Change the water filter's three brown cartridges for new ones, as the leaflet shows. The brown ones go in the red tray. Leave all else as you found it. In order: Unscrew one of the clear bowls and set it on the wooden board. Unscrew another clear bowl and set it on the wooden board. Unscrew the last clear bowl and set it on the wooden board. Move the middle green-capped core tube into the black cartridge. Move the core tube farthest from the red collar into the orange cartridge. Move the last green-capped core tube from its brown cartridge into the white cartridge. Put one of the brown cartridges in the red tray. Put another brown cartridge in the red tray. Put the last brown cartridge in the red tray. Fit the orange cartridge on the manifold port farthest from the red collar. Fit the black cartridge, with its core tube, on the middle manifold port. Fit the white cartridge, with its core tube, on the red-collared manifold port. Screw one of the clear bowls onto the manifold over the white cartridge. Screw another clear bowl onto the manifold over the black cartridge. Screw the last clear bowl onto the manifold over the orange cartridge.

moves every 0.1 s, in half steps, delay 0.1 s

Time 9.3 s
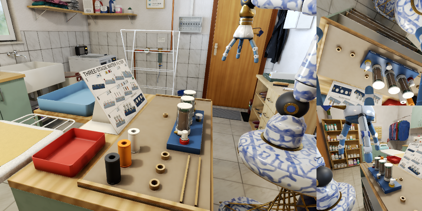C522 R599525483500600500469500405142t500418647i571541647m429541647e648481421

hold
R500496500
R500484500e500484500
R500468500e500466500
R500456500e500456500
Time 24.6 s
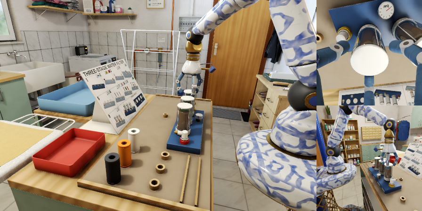C522 R538563459500600500408500460068t500458646i536521647m464521646e578464398

R498500499500606500500
R502500501501608498500
R502500501501608498500
R500500500502606501500
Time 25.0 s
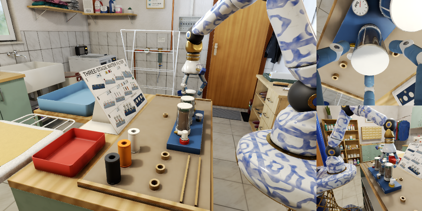C522 R538563459500600500404500529068t500458646i536521647m464521646e575465396

R500500500502606501500
R500500500500606500500e473510483
R500500500500606500500
R498500499500606500500
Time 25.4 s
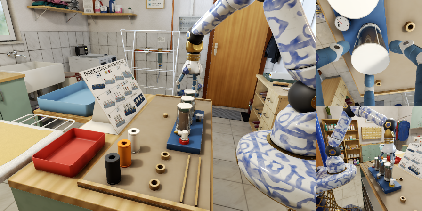C522 R538563459500600500463500593068t500458646i536521647m464521646e570467392

R500500500500608500500
R500500500501608498500
R500500500503606499500
R500500500502606501500e467520477
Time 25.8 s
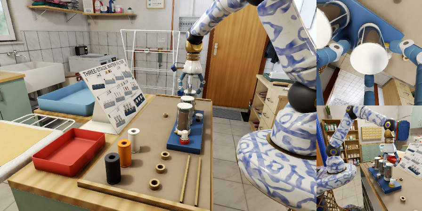C522 R538563459501600500542500591068t500458646i536521647m464521646e564470388

R502500501500606500500
R500500500500606500500
R500500500503606499500
R500500500503606499500
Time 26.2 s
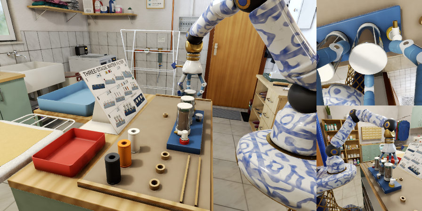C522 R538563459500600500591500542068t500458646i536521647m464521646e559473385

R500500500500606500500
R502500501500608500500e462536486
R500500500500608500500
R498500499502606501500
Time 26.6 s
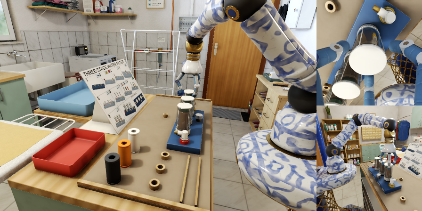C522 R538563459500600500589500454068t500458646i536521647m464521646e549482380

R500500500502606501500
R502502501500606500500e465542492
R502502501500600500500
R500500500500562500500
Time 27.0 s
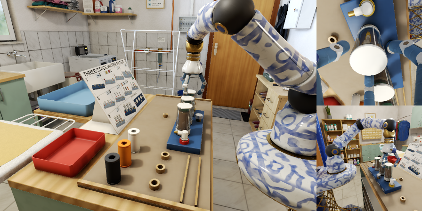C522 R538563459500600500530500405068t500458646i536521647m464521646e543490378

R500500500500522500500
hold
R500500500
Rt500502501i498498500m502499501
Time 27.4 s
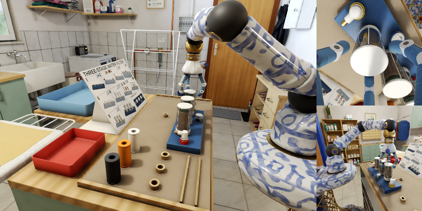C522 R538563459500600500511500401068t500458646i536521647m464521646e542491378

Rt500508501i493495500m507496501
Rt500511500i490494500m510494500
Rt500504499i495497499m505497499
Rt500508497i488493496m513493496
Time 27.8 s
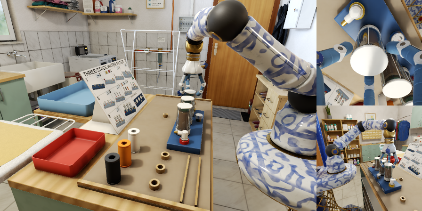C522 R538563459500600500512500401055t500466647i530517647m468518647e542491378

Rt500516494i479488491m523487491
R502500501500492500500t500521492i474486488m528484487
R502498501498456499500
R502498501498416499500t500519493
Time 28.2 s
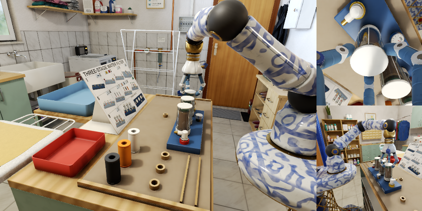C522 R538563459500600500525500403051t500467646i528516646m469517646e543489378

R500498500500396500500
R501498498500392500500i476486489e530466508
R503498499500392500500
R503498499500392500500
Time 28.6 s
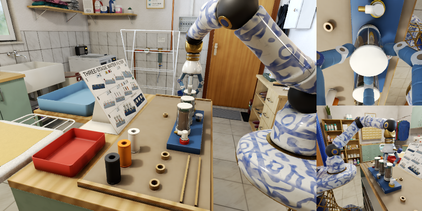C522 R538563459500600500581500442051t500467645i528516646m469516646e548484380

R503498499498394499500
R503498499498394499500
R503498499500392500500e532472516
R503498499500392500500
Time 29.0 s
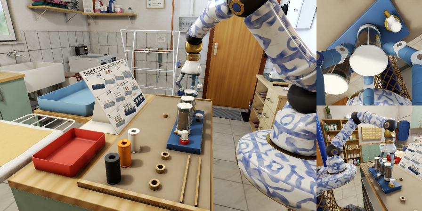C522 R538563459500600500596500528051t500466646i529515646m469516646e557475384

R503498499498394499500m527487488
R503498499498394499500
R503498499498392499500
R503498499498392499500
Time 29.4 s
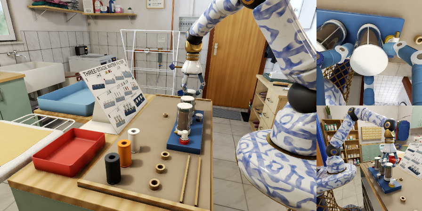C522 R538563459500600500546500589051t500467645i529515646m470517646e564470388

R504498500500394500500e525486516
R504498500500394500500
R504498500498392499500
R503498502498392499500
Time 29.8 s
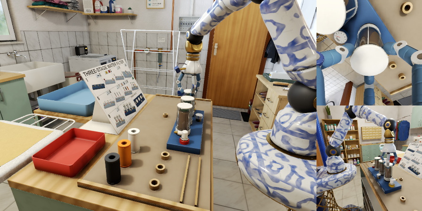C522 R538563459500600500468500595051t500467645i529515646m470517646e570466392

R503498502498394499500i474488488m525485488
R503498502498394499500
R503498502500394500500
R502500501500394500500
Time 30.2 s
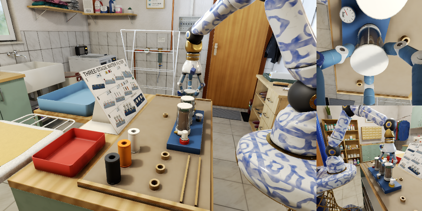C522 R538562459500600500410500543051t500467645i529515646m470517646e575465396

R502498501498394499500e510498510
R502498501498392499500
R502500501500392500500
R502500501500394500500
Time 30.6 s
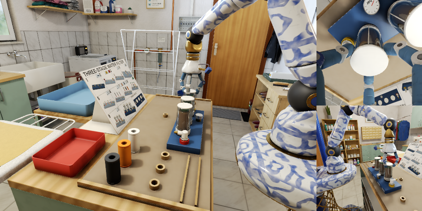C522 R538562459500600500407500464051t500467645i529516646m470517646e578464398

R501498503498394499500
R501498503497392501500
R500500500499392502500
R500500500500394500500
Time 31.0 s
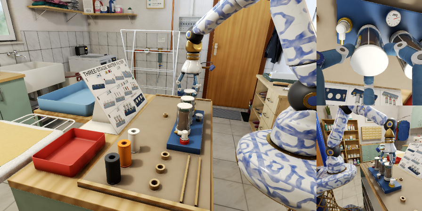C522 R538562459500600500461500408051t500467645i529516646m469516646e581463401

R500500500500394500500
R500500500499400502500m528486488e506498506
R500500500499436502500
hold
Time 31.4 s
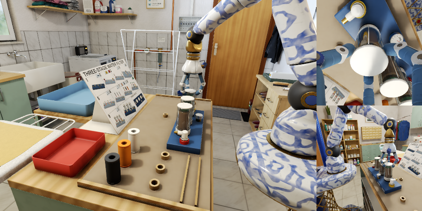C522 R538562459500600500526500404051t500467645i528516646m469516646e583463402

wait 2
Rt500510497i487493495m515493495
Rt500501500i499500500m500499500
Rt500499500i501501500m499500500
Rt500499500i501501500m499501500
Rt500498500i501501500m499501500
Rt500498500i502501500m498501500
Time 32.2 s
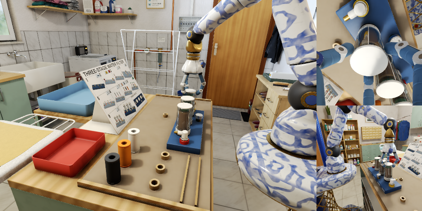C522 R538562459500600500527500404057t500464646i531517646m467518646e583463402

Rt500494500i506504500m496503500
Ri505503500
R500498500m498502500
hold
R500500500501524498500t500499501i501501501
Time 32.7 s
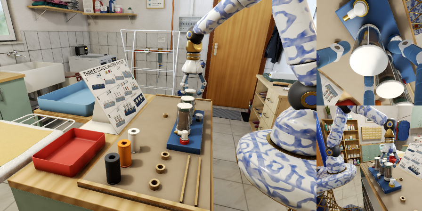C522 R538562459500600500527500404066t500459646i536520646m464520646e583463402

R500500500501566498500
R500500500500596500500
R500500500500606500500
R500500500500608500500
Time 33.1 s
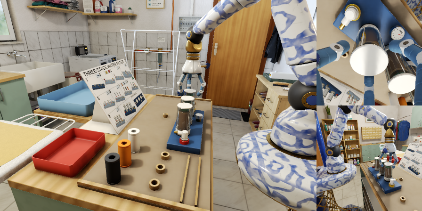C522 R538562459500600500476500403068t500458647i537521647m464520646e581463401

R500498500501606498500
R500498500501606498500
R500500500500606500500
R500500500500608500500
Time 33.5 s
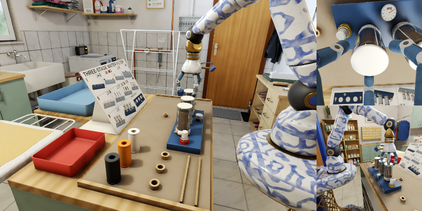C522 R538562459500600500413500450068t500458647i537521647m464520646e579464399

R500500500500608500500e481506485
R500500500501606498500
R500500500501606498500
R500498500500606500500
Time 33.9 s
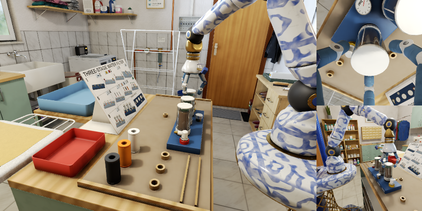C522 R538562459500600500402500519068t500458647i537521647m464520646e576465396

R500500500500606500500
R502500501501606498500
R502500501503608499500e476510482
R500500500502608501500
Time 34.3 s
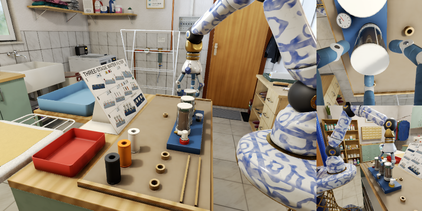C522 R538562459501600500454501589068t500458647i537521647m464520646e571466393

R500500500500606500500
R500498500500606500500
R500500500503606499500
R500500500503606499500e466518479
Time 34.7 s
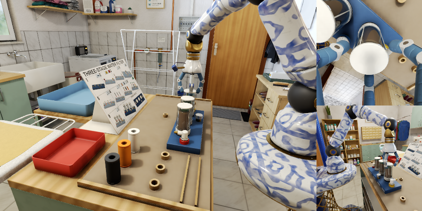C522 R538562459500600499522501597068t500458647i537521647m464520646e567468390

R500500500500608500500
R500500500500608500500
R500500500500606500500
R500500500501606498500e463530479
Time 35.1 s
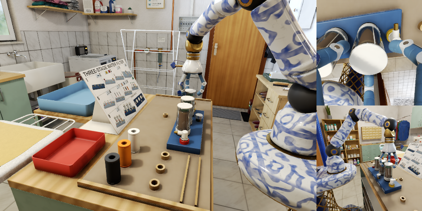C522 R538562459500600499591500542068t500458647i537521647m464520646e558474385

R500500500501606498500
R500500500502606501500
R502500501502606501500
R500500500500606500500e462540486
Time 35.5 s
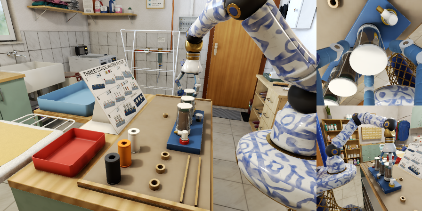C522 R538562459500600500596500474068t500458647i537521647m464520646e553478382

R500500500501606498500
R500500500501606498500
R500500500500608500500
R500500500500584500500
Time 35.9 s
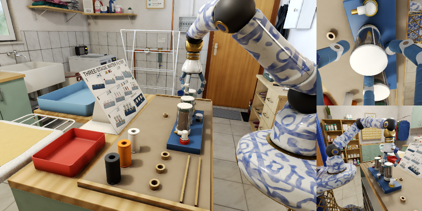C522 R538562459500600500539500408068t500458647i537521647m464520646e544489378

R500500500500540500500
hold
hold
hold
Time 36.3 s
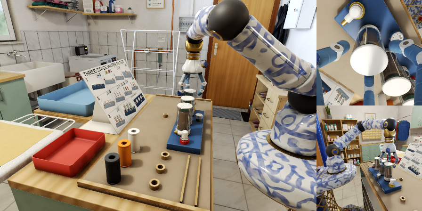C522 R538562459500600500512500401068t500458647i537521647m464520646e543490378

Rt500506500i495497500m505498500
Rt500511500i490494500m510495500
Rt500504499i495497499m504498499
Rt500510497i487492496m513492496
Rt500516494i479488491m522487491
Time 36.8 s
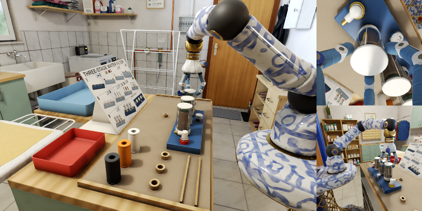C522 R538562459500600500512500401053t500466646i530517646m469518646e543490378

Rt500521493i474486488m527484488
R502500501500476500500t500520493
R502498501500434500500
R502498501500404500500i476485489e524468507
R500498500498394499500
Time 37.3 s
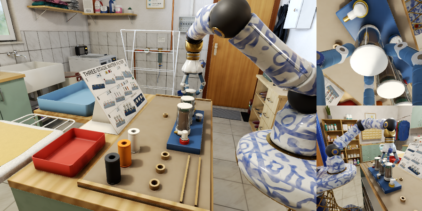C522 R538562459500600500534500406052t500467646i528517646m470517646e545488378

R500498500498392499500i477485489m527486488
R502498501499392502500
R503498499499394502500e533468511
R503498499500394500500
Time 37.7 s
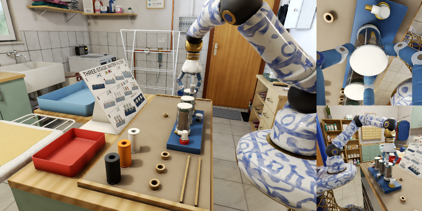C522 R538562459500600500595500469051t500466646i528516646m470517646e553478382

R503498499500394500500
R503498499498394499500
R503498499498392499500
R503498499500392500500
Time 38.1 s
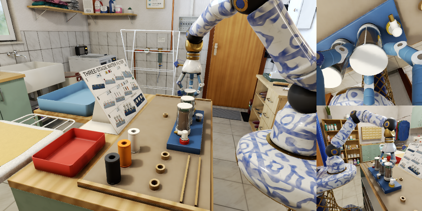C522 R538562459500600500589500546051t500466646i529516646m471516646e561472386

R503500499500394500500
R502500501498394499500e524484518
R502500501498394499500
R503500499498394499500
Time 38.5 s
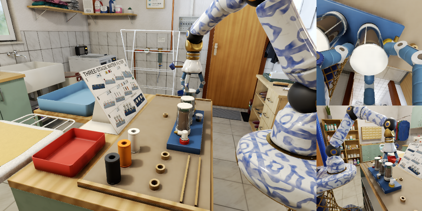C522 R538562459500600500528500596051t500466646i529516646m471517646e567468390

R503500499500392500500
R502500501498392499500m524486489
R502500501498394499500
R502500501497394501500e516494512
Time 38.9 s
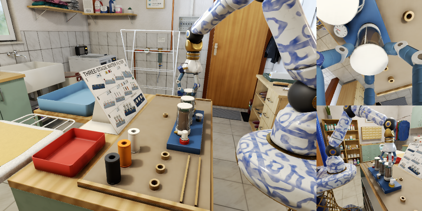C522 R538562459500600500450500587051t500466646i530516646m471517646e572465394

R503500499499394502500
R502500501500394500500
R502500501498392499500
R502500501498392499500
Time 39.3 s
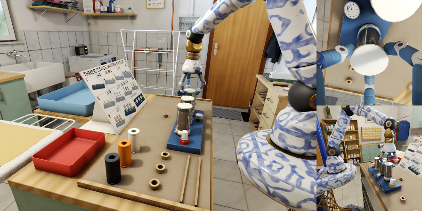C522 R538561459500600500406500534051t500466646i529516646m471517646e575464396

R502500501500394500500
R502500501500394500500
R502500501500394500500
R502500501499394502500
